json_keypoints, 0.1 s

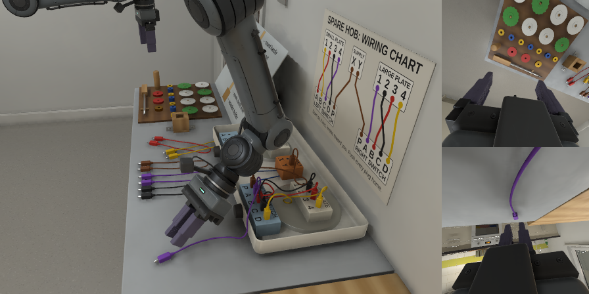R 68 -511 50, -73 -10 -68, 14 -99 0, 17. L 215 239 215, 0 0 -100, 0 -100 0, 94. Base. Camera -61 -1012 589, 35 77 -54, 91 -40 1
{"right": {"points": [155.0, -499.3, 131.1, 65.2, -493.1, 49.6, 70.2, -529.4, 49.6]}, "left": {"points": [214.6, 238.5, 335.3, 214.6, 181.5, 215.2, 214.7, 295.5, 215.3]}, "base": [0.0, 0.0, 0.000]}

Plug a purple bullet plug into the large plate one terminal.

{"right": {"points": [152.5, -499.8, 128.7, 62.9, -493.6, 47.0, 67.9, -529.9, 47.0]}, "left": {"points": [214.4, 238.5, 335.1, 214.4, 181.5, 215.1, 214.5, 295.5, 215.1]}}
